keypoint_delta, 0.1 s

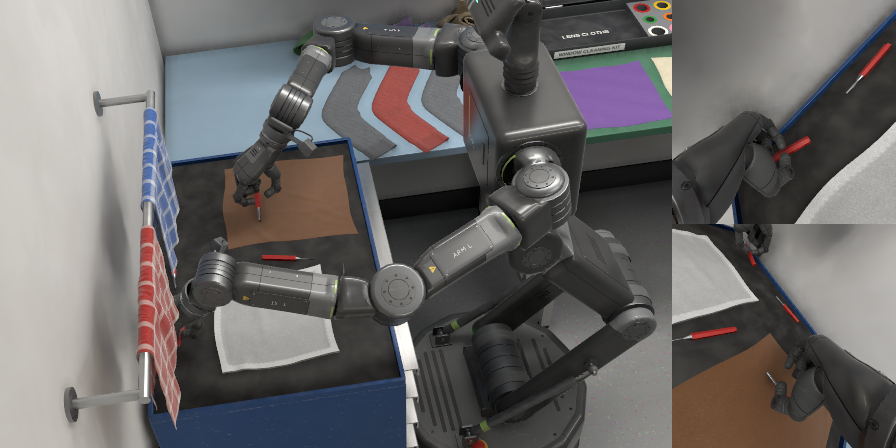R -239 1277 1317, 0 100 0, -87 0 -50, 11, tips 18 28 106, 17 66 108, 6 43 74, -10 40 66, -22 39 60. L -373 1300 981, 0 100 0, 100 0 -10, 0, tips 18 -35 106, 19 -56 108, 6 -44 64, -10 -42 57, -22 -41 52. Base. Camera 2286, -4 72 70, 100 6 0

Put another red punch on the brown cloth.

R508500480500501505498500491t500499500i500500500m500501500r500500500l500500500 L500500500505499500496499501t500496499i500504498m500500500r500500500l500500500 B500500500
